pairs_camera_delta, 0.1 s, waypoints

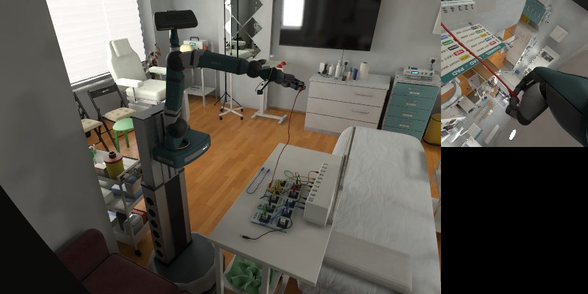R 363 -253 1240, 67 51 -54, 71 -21 67, 1, tips 18 36 106, 18 58 108, 7 45 62. Base. Camera 1915, -3 -87 -49

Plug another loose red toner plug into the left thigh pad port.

position x=+2 y=-17 z=-8 rotation rx=+0.6 ry=+0.5 rz=-0.1 grip=-1 thumb thumb_x=+1 thumb_y=+6 thumb_z=-3 index index_x=+1 index_y=-5 index_z=-3 middle middle_x=+0 middle_y=+0 middle_z=+0 | base forward=+0 left=+0 turn_left=+0.0
